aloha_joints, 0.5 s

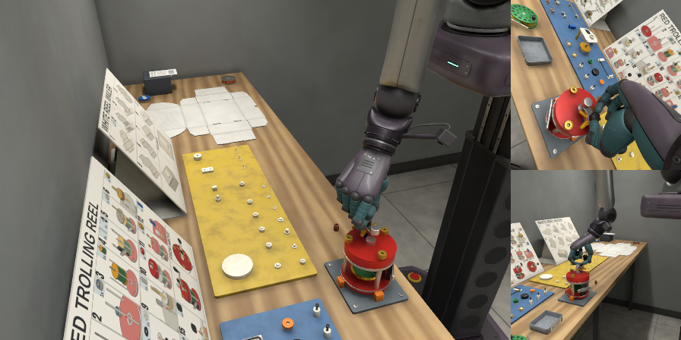R joints -41 63 -9 126 -15 -47 10, 356 224 130, 0 0 -100, 73 69 0, 5, tips 17 32 107, 19 60 108, 7 43 65, -10 41 58, -22 41 53. Torso joints 887. Base. Camera 629 773 614, -11 -84 -53, -99 15 -3
[-0.712, 1.103, -0.158, 2.196, -0.254, -0.823, 0.170, 0.05, 0.017, 0.032, 0.107, 0.019, 0.060, 0.108, 0.007, 0.043, 0.065, -0.010, 0.041, 0.058, -0.022, 0.041, 0.053, 0.887, 0.000, 0.000, 0.000]

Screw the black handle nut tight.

[-0.838, 1.104, -0.121, 2.203, 0.204, -0.769, 0.239, 0.00, 0.020, 0.055, 0.093, 0.023, 0.038, 0.093, 0.007, 0.044, 0.063, -0.010, 0.042, 0.056, -0.022, 0.042, 0.051, 0.887, 0.000, 0.000, -0.001]
